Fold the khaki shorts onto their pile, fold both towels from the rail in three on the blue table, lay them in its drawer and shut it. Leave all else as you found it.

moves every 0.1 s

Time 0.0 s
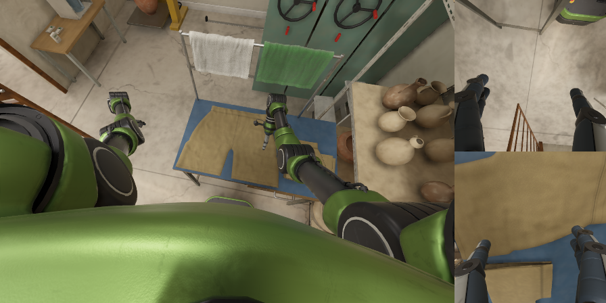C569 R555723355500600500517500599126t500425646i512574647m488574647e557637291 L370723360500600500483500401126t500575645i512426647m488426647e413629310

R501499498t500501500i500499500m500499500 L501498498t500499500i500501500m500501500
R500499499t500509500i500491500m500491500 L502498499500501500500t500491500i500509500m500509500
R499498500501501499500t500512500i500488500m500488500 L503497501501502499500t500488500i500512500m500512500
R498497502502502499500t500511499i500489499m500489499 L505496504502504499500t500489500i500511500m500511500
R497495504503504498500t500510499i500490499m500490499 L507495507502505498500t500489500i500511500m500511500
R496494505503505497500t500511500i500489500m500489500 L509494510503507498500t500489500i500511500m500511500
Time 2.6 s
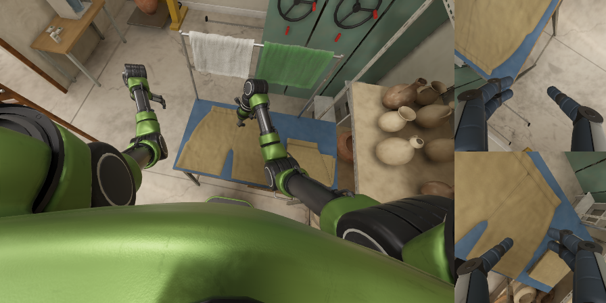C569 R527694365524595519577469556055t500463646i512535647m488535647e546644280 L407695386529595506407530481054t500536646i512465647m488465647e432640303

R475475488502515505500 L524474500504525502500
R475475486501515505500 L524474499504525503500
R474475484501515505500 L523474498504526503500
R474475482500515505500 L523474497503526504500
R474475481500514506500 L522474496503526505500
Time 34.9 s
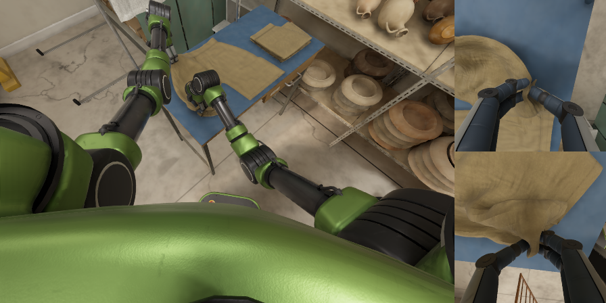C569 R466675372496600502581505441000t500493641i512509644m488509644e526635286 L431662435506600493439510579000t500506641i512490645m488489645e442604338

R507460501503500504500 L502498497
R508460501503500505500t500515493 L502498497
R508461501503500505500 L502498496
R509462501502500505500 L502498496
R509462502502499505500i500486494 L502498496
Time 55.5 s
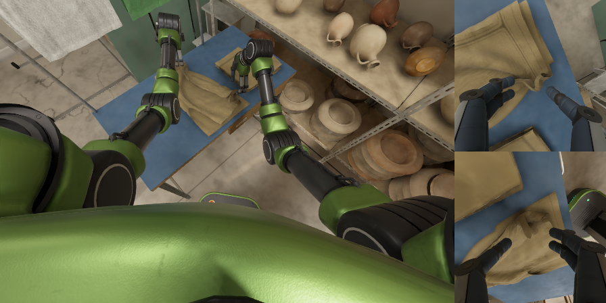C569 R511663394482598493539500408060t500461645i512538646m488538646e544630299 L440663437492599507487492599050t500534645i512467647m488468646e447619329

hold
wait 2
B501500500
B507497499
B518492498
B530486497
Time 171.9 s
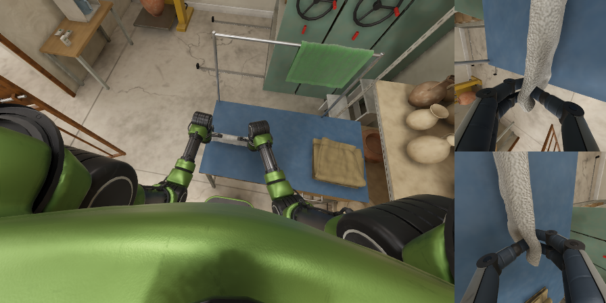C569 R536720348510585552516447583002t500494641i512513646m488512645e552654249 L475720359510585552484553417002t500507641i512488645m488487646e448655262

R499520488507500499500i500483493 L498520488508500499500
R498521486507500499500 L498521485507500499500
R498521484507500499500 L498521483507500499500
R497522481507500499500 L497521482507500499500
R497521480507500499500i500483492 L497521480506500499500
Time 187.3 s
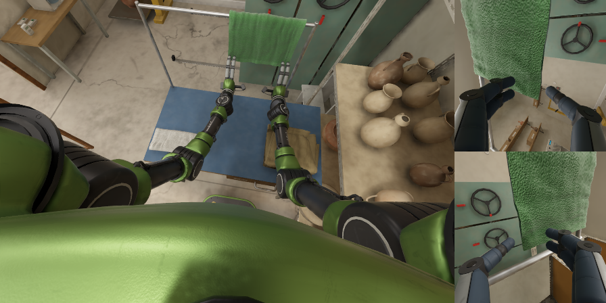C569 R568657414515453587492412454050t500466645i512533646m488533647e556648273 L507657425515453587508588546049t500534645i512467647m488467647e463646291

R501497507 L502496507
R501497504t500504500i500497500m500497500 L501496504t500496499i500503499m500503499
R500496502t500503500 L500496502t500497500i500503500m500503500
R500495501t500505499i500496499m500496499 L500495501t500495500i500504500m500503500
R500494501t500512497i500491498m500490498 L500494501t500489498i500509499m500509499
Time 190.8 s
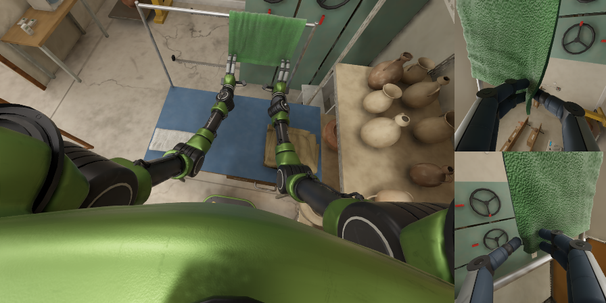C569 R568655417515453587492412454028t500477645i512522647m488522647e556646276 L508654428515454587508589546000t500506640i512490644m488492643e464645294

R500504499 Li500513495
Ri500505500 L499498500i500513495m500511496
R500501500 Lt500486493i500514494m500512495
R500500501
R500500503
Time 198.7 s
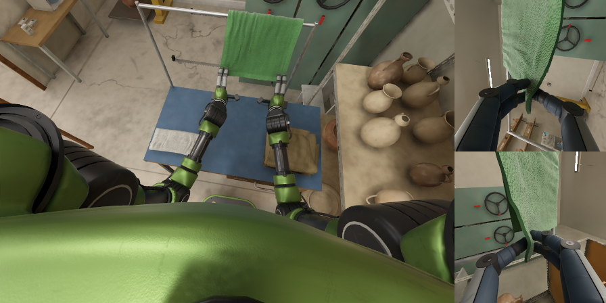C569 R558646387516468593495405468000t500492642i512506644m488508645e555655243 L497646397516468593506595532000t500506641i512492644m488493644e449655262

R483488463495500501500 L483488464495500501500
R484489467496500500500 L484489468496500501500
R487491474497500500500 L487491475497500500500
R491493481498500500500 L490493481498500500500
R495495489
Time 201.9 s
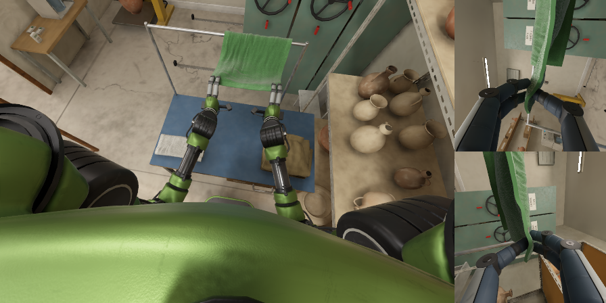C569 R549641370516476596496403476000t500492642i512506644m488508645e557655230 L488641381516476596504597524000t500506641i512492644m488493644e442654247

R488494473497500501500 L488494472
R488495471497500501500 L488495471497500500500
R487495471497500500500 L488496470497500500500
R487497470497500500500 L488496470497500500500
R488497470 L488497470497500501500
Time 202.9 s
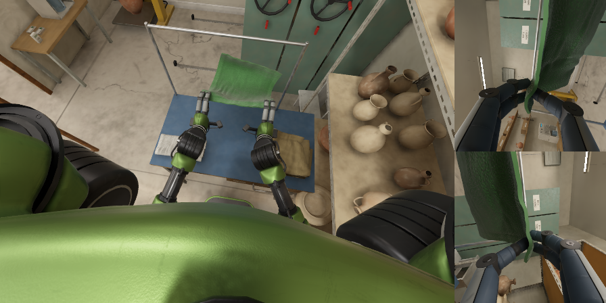C569 R539639349517483597498401484000t500492642i512506644m488508645e565652216 L479639359517483597503599516000t500506641i512492644m488493644e432649226

R490502472498500500500 L490501472498500500500
R492501476498500500500 L492501475498500500500
R494502481 L494502481
R496501486 L496501486
L497501492499500501500
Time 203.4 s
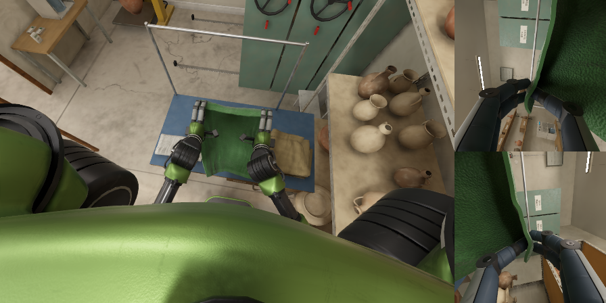C569 R536640340517486598498401486000t500492642i512506644m488508645e571650212 L476640351517486597503599514000t500506641i512492644m488493644e426645218

R499500496
hold
hold
hold
hold
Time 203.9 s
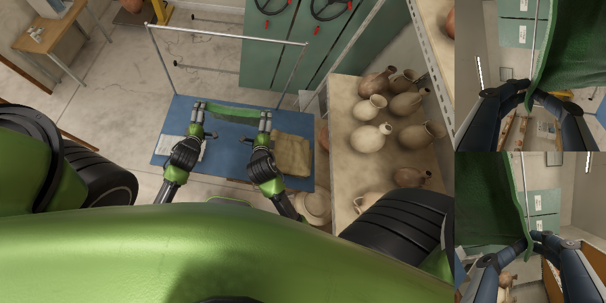C569 R536640339517486598498401486000t500492642i512506644m488508645e572650211 L476640349517487598502599513000t500506641i512492644m488493644e426644217

hold
R499501500 L501500500
hold
hold
R500500500 L500500500
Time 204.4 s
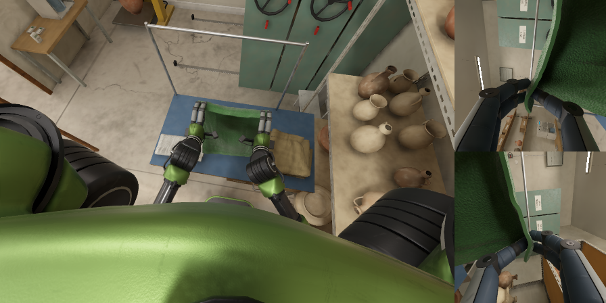C569 R536641339517486598498401486000t500492642i512506644m488508645e572650212 L476640349517487598502599513000t500506641i512492644m488493644e426644217

hold
hold
hold
hold
hold
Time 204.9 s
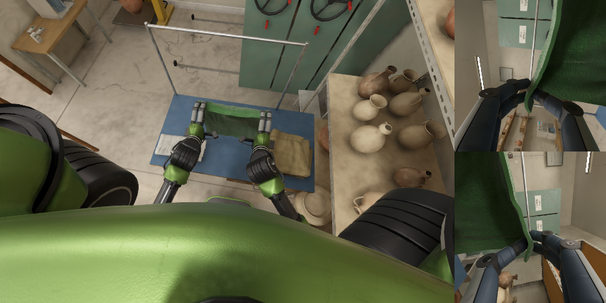C569 R536641339517486598498401486000t500492642i512506644m488508645e572650212 L476640349517487598502599513000t500506641i512492644m488493644e426644217

hold
hold
hold
hold
hold
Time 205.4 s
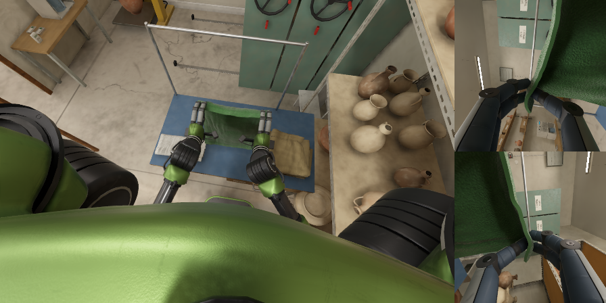C569 R536641339517486598498401486000t500492642i512506644m488508645e572650212 L476640349517487598502599513000t500506641i512492644m488493644e426644217

hold
hold
hold
hold
hold
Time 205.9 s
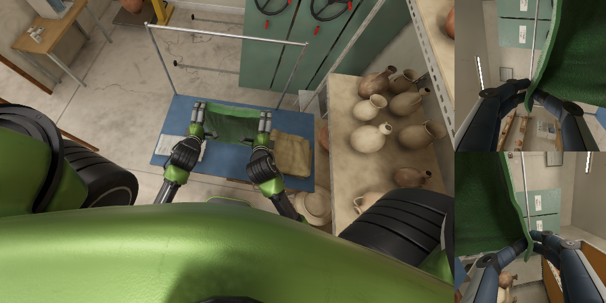C569 R536641339517486598498401486000t500492642i512506644m488508645e572650212 L476640349517487598502599513000t500506641i512492644m488493644e426644217

hold
hold
hold
hold
hold
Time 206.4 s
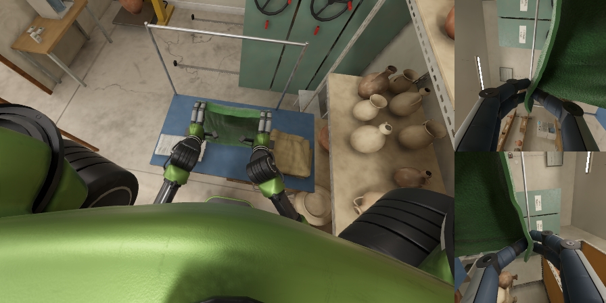C569 R536641339517486598498401486000t500492642i512506644m488508645e572650212 L476640349517487598502599513000t500506641i512492644m488493644e426644217

hold
hold
hold
hold
hold
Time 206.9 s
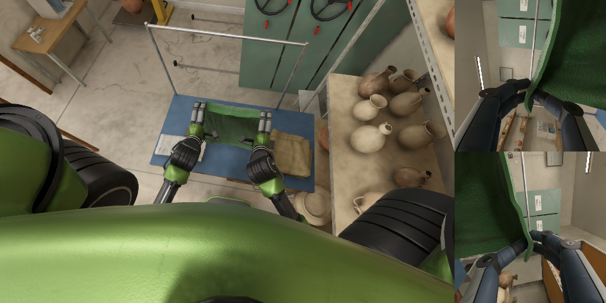C569 R536641339517486598498401486000t500492642i512506644m488508645e572650212 L476640349517487598502599513000t500506641i512492644m488493644e426644217

hold
hold
hold
hold
hold
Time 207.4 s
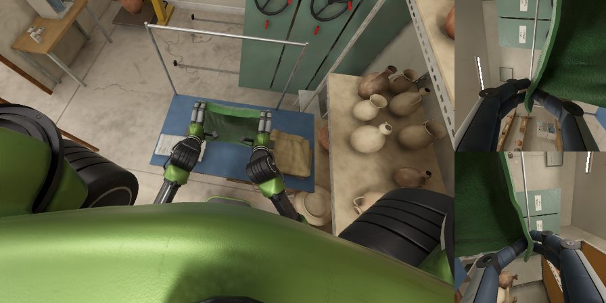C569 R536641339517486598498401486000t500492642i512506644m488508645e572650212 L476640349517487598502599513000t500506641i512492644m488493644e426644217

hold
hold
hold
hold
hold
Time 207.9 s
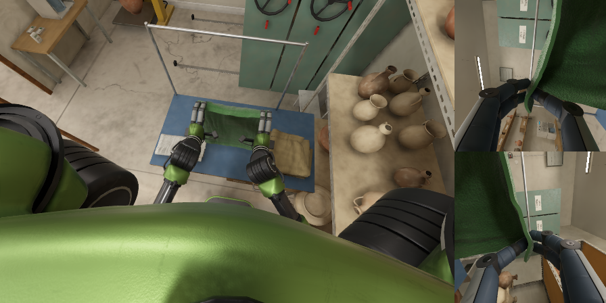C569 R536641339517486598498401486000t500492642i512506644m488508645e572650212 L476640349517487598502599513000t500506641i512492644m488493644e426644217

hold
hold
hold
hold
hold
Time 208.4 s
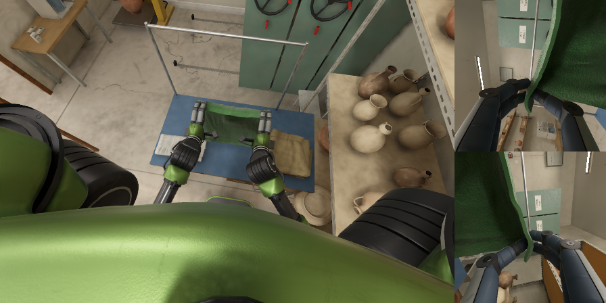C569 R536641339517486598498401486000t500492642i512506644m488508645e572650212 L476640349517487598502599513000t500506641i512492644m488493644e426644217

hold
hold
hold
hold
hold
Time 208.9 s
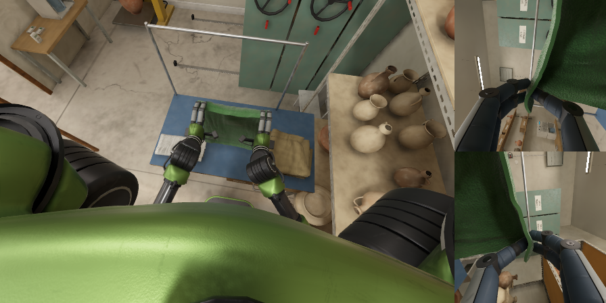C569 R536641339517486598498401486000t500492642i512506644m488508645e572650212 L476640349517487598502599513000t500506641i512492644m488493644e426644217

hold
hold
hold
hold
hold
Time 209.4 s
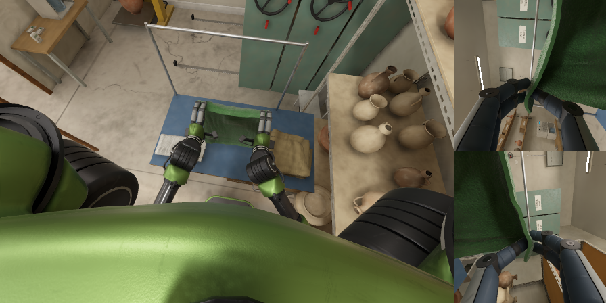C569 R536641339517486598498401486000t500492642i512506644m488508645e572650212 L476640349517487598502599513000t500506641i512492644m488493644e426644217

hold
hold
hold
hold
hold
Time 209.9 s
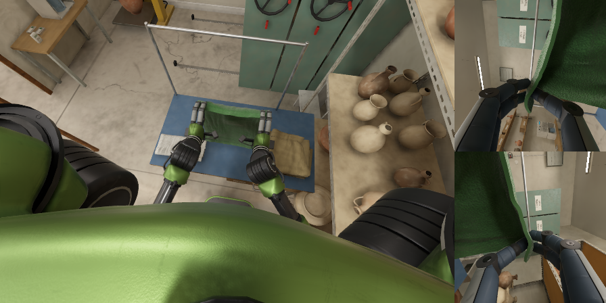C569 R536641339517486598498401486000t500492642i512506644m488508645e572650212 L476640349517487598502599513000t500506641i512492644m488493644e426644217

hold
hold
hold
hold
hold
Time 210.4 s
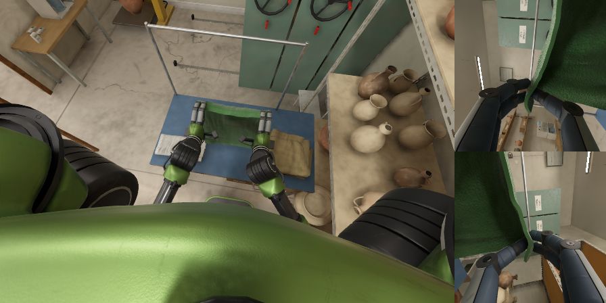C569 R536641339517486598498401486000t500492642i512506644m488508645e572650212 L476640349517487598502599513000t500506641i512492644m488493644e426644217

R501501498499500500500 L500502497
R501504495 L501505495
R502507492 L501509493
R502510490499500500500 L502512491499500500500
R503514491498500500500 L503515491
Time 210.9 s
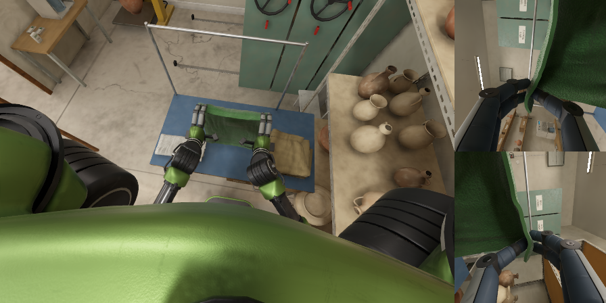C569 R536642337517487598498401487000t500492642i512506644m488508645e573649210 L476642348517487598502599513000t500506641i512492644m488493644e424643216

R503517494498500501500 L503519493498500500500
R504520500497500501500 L503522498497500500500
R504523506495500501500 L504524504496500501500
R504524511494500501500 L504525510494500501500
R503523515493500501500 L504524514494500501500
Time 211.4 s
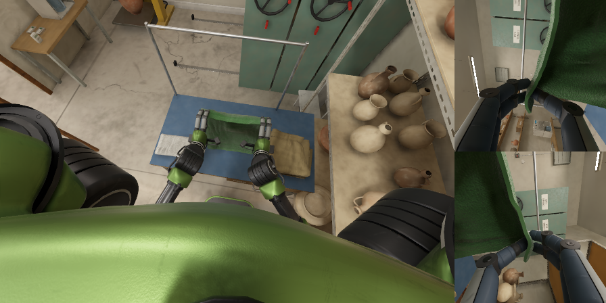C569 R538651338517493598499400493000t500492642i512506644m488508645e573649209 L477652348517492598501600508000t500506641i512492644m488493644e423643218

R503522517493500501500 L503523516493500501500
R503520518493500501500 L503522517493500501500
R503519518493500501500 L503520518492500501500
R503518519493500501500 L503519519492500501500
R503518520493500501500 L503518520492500501500
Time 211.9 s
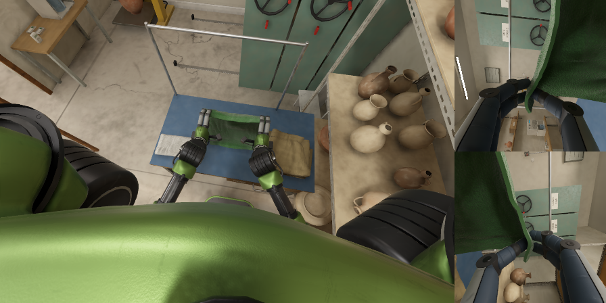C569 R539659345517502599500400502000t500492642i512506644m488508645e567651213 L479660355517501599500600499000t500506641i512492644m488493644e429647223

R503518521493500501500 L503518521493500501500
R504518521492500502500 L504518522493500501500
R504517521492500502500 L503518522492500502500
R504517520492500501500 L504518521492500501500
R503518520493500501500 L503518520492500501500i500514494
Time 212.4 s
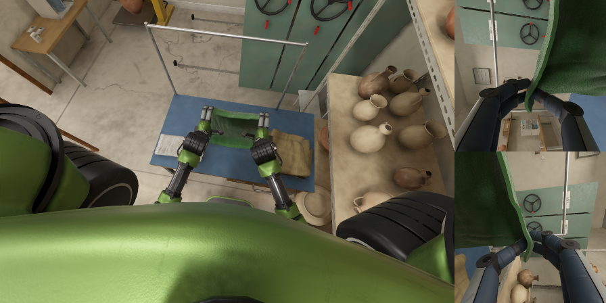C569 R540666353517511598502401511000t500492642i512506644m488508644e562653220 L480667363517511598498599490000t500506641i512493644m488493644e435651232

R503518519493500501500 L503519520493500501500
R503519519493500501500 L503518520493500501500
R503518519493500501500 L504518520493500501500
R503518519493500501500 L504518520493500501500
R504518519493500501500 L503519519493500501500
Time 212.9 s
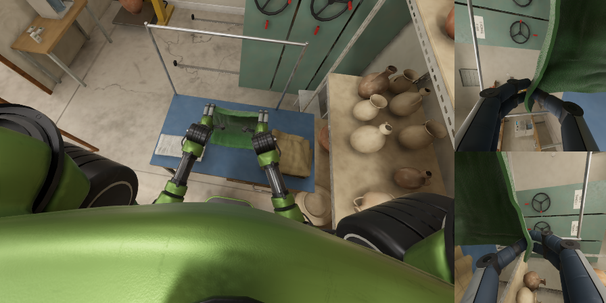C569 R542674361517521596503402521000t500492642i512506644m488508644e558654228 L482676372517521596497598479000t500506641i512493644m488494644e440653241

R503517519493500501500 L503518519493500501500
R503516517494500501500 L503516517494500502500
R503514515495500501500 L503514515494500501500
R502512513496500501500 L502513512495500501500
R502510510496500501500 L502510511496500501500
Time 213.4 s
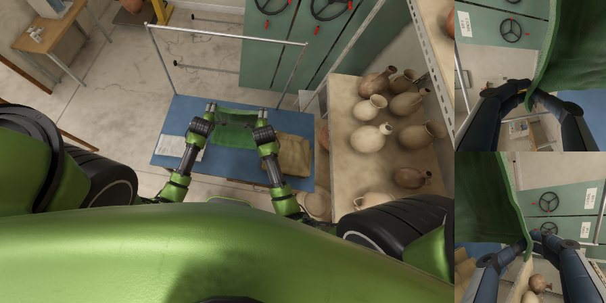C569 R543681368516529594505404528000t500492642i512506644m488508644e555655236 L483682378516529594495596472000t500506641i512493644m488494644e444655249

R501507508497500501500 L501507508497500501500
R501505505 L501505505
hold
R500501500499500500500 L500501501499500500500
hold
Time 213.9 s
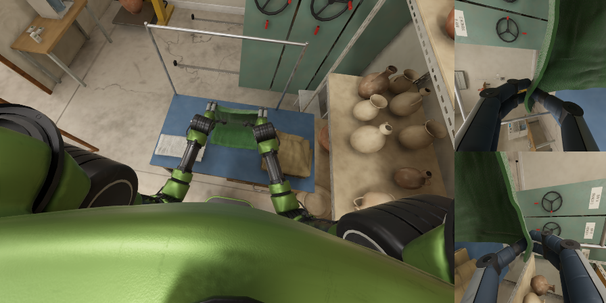C569 R543683370516531594505405531000t500492642i512506644m488508644e555655239 L483684380516531594494595469000t500506641i512493644m488494644e445655252

hold
L500499499
hold
hold
hold
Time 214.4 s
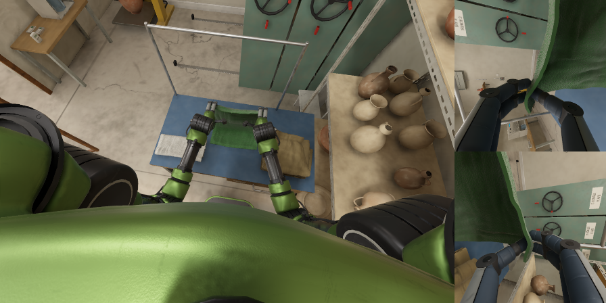C569 R543683370516531594505405531000t500492642i512506644m488508644e555655239 L483684380516532593494595469000t500506641i512493644m488494644e445655252

hold
L500499498
hold
hold
R500501498 L500501498
R500504497499500500500 L500504498499500500500
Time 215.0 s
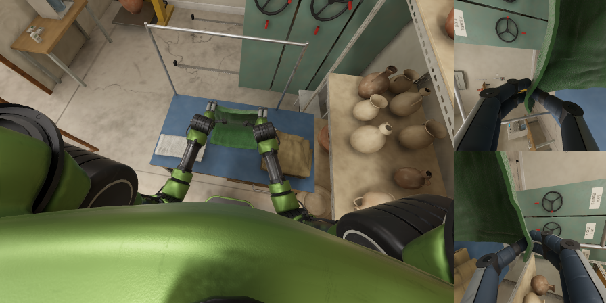C569 R543683370516531594505405531000t500492642i512506644m488508644e555655239 L483684380516532593494595469000t500506641i512493644m488494644e445655252

R500509496498500500500 L500509496498500500500
R499513494496500501500 L500513494497500500500
R499519492495500501500 L499518491496500501500
R498523488495500501500 L498522488495500501500
R497527482494500501500 L497526483494500501500
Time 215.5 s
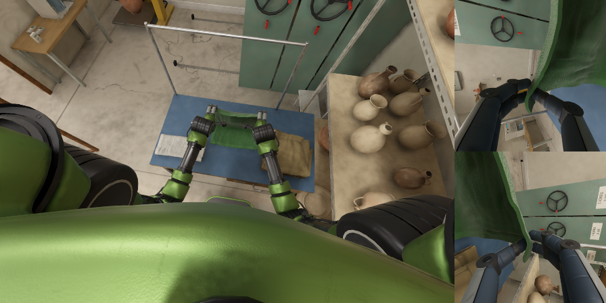C569 R543688368516536592506407535000t500492642i512506644m488508644e555655238 L483690378516535592494594465000t500506641i512493644m488494644e445655251

R496530477494500501500 L496530478493500501500
R495532472493500501500 L495531474493500501500
R495533470493500501500 L495532471493500501500
R495533469493500501500 L495532470493500501500
R495533469493500501500 L495532470493500501500
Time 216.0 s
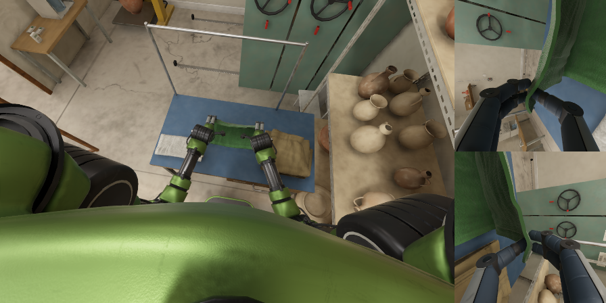C569 R541701358515544588507410543000t500492642i512506644m488507644e556655233 L481702369515544588492590457000t500506641i512493644m488494644e443654247

R495532470493500502500 L495531471492500501500
R495532470492500502500 L495531471492500501500
R496531469492500502500 L495531470492500502500
R495531469492500501500 L495530470493500502500
R495531468493499501500 L495530469493500502500
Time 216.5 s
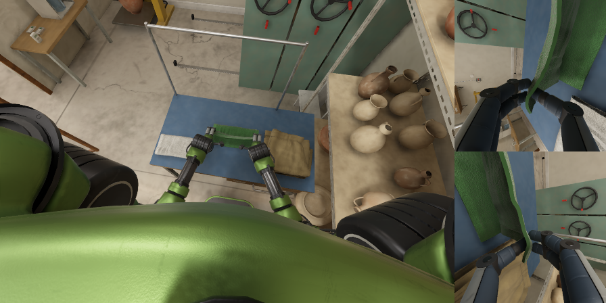C569 R539714346515553583509415552000t500492642i512506644m488507644e558654228 L479715358514553584491585448000t500506641i512493644m488494644e441654241

R495530469493499501500 L495529470492500501500
R496530469493500501500 L495529470492500501500
R496530469492500501500 L495528470492500501500
R495529469491500501500 L496528469492500501500
R495529469491500502500 L496528469492500501500
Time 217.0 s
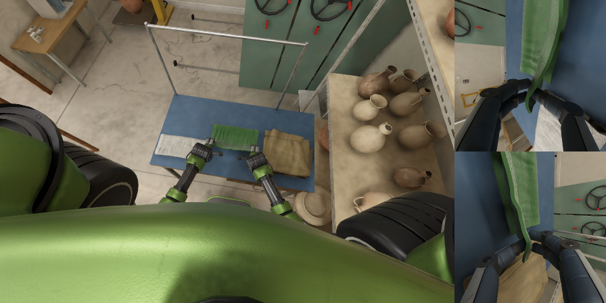C569 R537726335513561578510421560000t500492642i512506644m488507644e560654224 L477726346513561578489579439000t500506641i512493644m488494644e439653238

R495528469491500502500 L495528469491500501500
R495528470492500502500 L495527470492500501500
R496525472492500501500 L495524473492500501500
R496523474493500501500 L496522475493500501500
R497519478494500501500 L497518479494500501500
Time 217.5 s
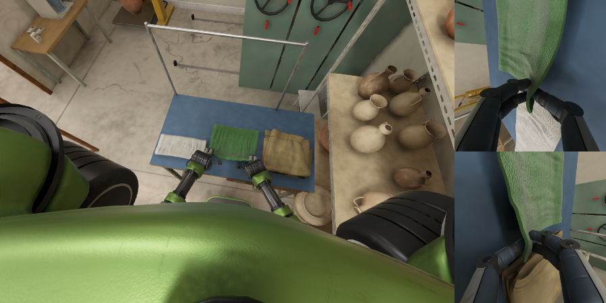C569 R535737324512570571512428569000t500492642i512506644m488507644e561654222 L475737335512570571488572431000t500506641i512493644m488494644e437652235

R497516481495500501500 L497515482495500501500
R498512486 L498512486496500501500
R498509489497500501500 L498508490
L499505493
hold
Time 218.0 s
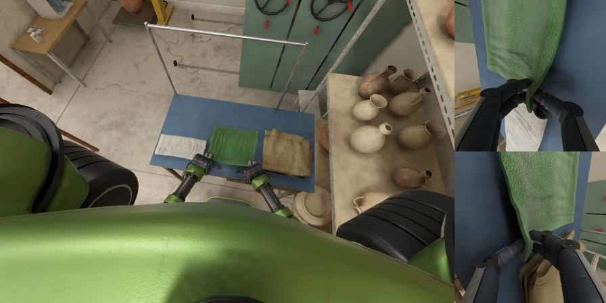C569 R534742318512573567513432572000t500492642i512506644m488507644e562653222 L474742330511573567488568428000t500506641i512493644m488494644e436652235

hold
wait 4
L500500501
hold
hold
hold
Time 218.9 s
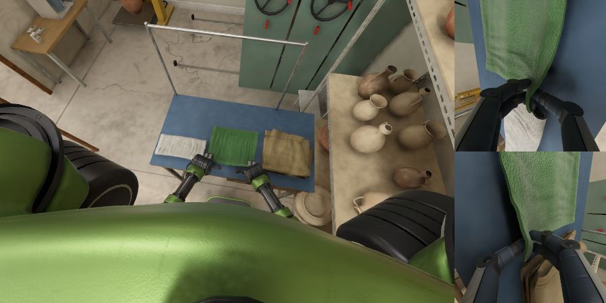C569 R534742318511574567513432572000t500492642i512506644m488507644e562653222 L474742330511573567487568428000t500506641i512493644m488494644e436652235

hold
R500500499t500515492i500490495m500488495 L500499499499500500500t500487494i500512495m500510496
R500500498498500500500t500506498i500498499m500497499 L500499498498500500500t500497499i500503499m500502499
R500500498497500500500t500493502i500509502m500507502 L500499498496500500500t500509503i500493502m500492502
R500500498495500500500t500490503i500511502m500510502 L500500498495500501500t500512504i500491502m500490502
R500499498493500501500t500484503i500515502m500515502 L500500497493500501500t500517504i500485502m500485502
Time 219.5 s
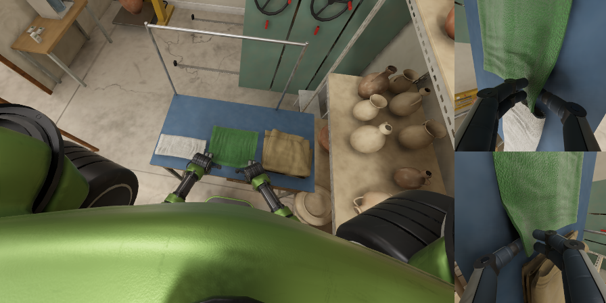C569 R534742317511576564513435575012t500485644i512514646m488514646e562653222 L474742329511576564487565425011t500515645i512487646m488486646e437652236

R500499498491500501500t500492502i500507501m500507501 L500500496492500502500t500508502i500493501m500493501
R500499498490500502500t500492501i500508501m500508501 L499500495490500502500t500508500i500492500m500492500
R499499498489500502500t500496500i500504500m500504500 L499499495488500502500t500503500i500496500m500497500
R499499497488500502500t500494500i500506500m500506500 L499498495487500502500t500506500i500493500m500494500
R499498497487500502500t500497500i500503500m500503500 L499497494487500502500t500504500i500496500
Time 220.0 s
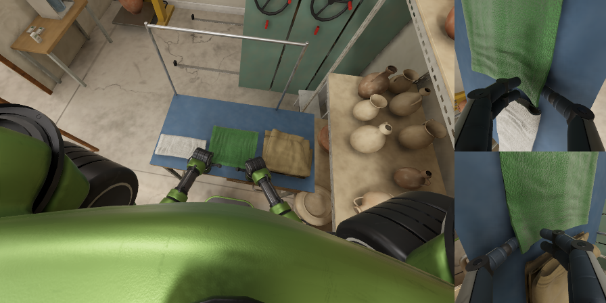C569 R534742316509584553514446583033t500474646i512525647m488524647e560654226 L474742327509585552486553417032t500525646i512476647m488476646e439653239

R500496498488500502500t500495500i500506500m500506500 L499496495488500502500t500506500i500494500m500494500
R500495498489500502500i500504500m500504500 L500495497490500502500t500503500i500497500m500496500
R500493500491500502500t500494500i500506500m500506500 L500493499491500501500t500506500i500494500m500494500
R500491501492500501500t500497500i500503500m500503500 L500491500492500501500t500504500i500496500m500496500
R501489501493500501500t500494500i500506500m500506500 L500489501493500501500t500506500i500494500m500494500
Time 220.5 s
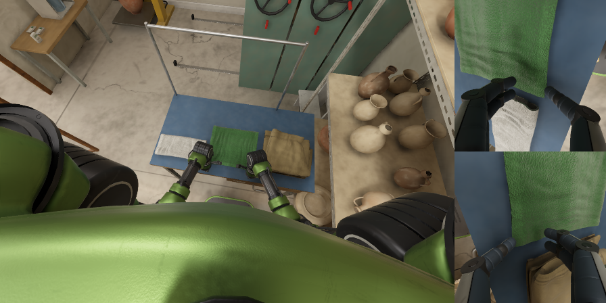C569 R534740316507591541516459590046t500468646i512531647m488531647e557655230 L473740326507591541485541410046t500532646i512469647m488469646e441654243

R501488503493500501500t500497500i500503500m500504500 L500489502493500501500t500503500i500496500m500497500
R501488506494500501500t500494500i500506500m500506500 L501488506494500501500t500506500i500494500m500494500
R501487511495500501500t500497500i500504500m500504500 L502487511495500501500t500504500i500496500m500496500
R502487517496500500500t500494500i500506500m500506500 L503487517496500501500t500506500i500494500m500494500
R503487522496500500500t500497500i500504500m500503500 L503487521496500501500t500503500i500496500m500496500
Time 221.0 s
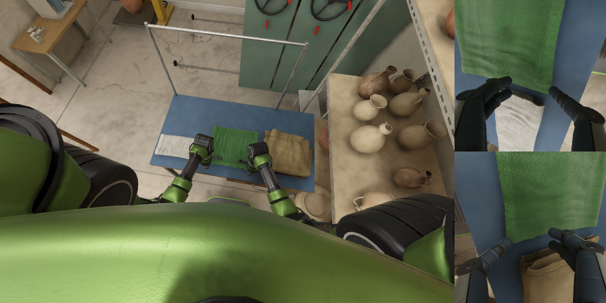C569 R534736319506594534516466593060t500461646i512538647m488538647e556655235 L474735330506594534484535408061t500540646i512462647m488462646e444655248

R504489524496500500500t500494500i500506500m500506500 L503489524496500501500t500506500i500494500m500494500
R504491525496500501500t500496500i500504500m500504500 L504491525496500501500t500504500i500496500m500496500
R504494525497500501500t500494500i500506500m500506500 L504494525496500501500t500506500i500494500m500494500
R503497524496500501500 L504497524496500501500
R503499523 L503499524497500500500
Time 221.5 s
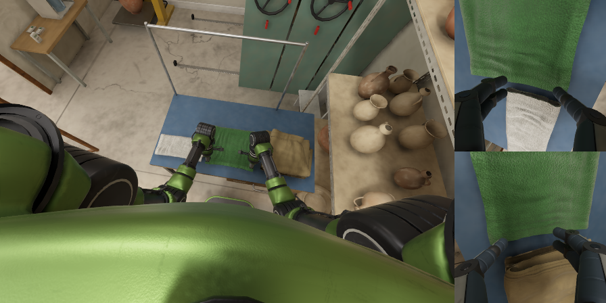C569 R536733329505596529516471594074t500454646i512545647m488545647e553654246 L476733339505596529483529406074t500546646i512455647m488455647e448655259

R503500523496500500500m500502500 L503500523497500500500
R503501521497500500500 L503501522497500500500
R503501520497500500500 L503501519497500501500
R503502516 L502502516497500501500
R502502513498500500500 L502502513
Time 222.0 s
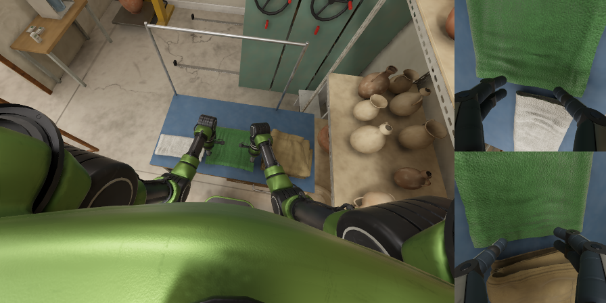C569 R537734337504597525516475595075t500454646i512545647m488546647e552653257 L477734347504597525483525405075t500547646i512454647m488454646e451654270

R502502510 L502502510
R501502507 L501501507499500500500
hold
L500500502
hold
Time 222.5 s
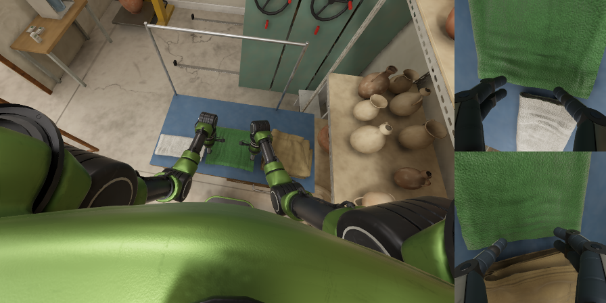C569 R537735339504597524516476596075t500454646i512545647m488546647e551652261 L477734350504597523483524404075t500547646i512454647m488454646e452653274

R500499500
hold
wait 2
R500500500499500501500 L500500500499500500500
R500502501498500501500 L501502501498500500500
R501505502496500501500 L501505503497500501500
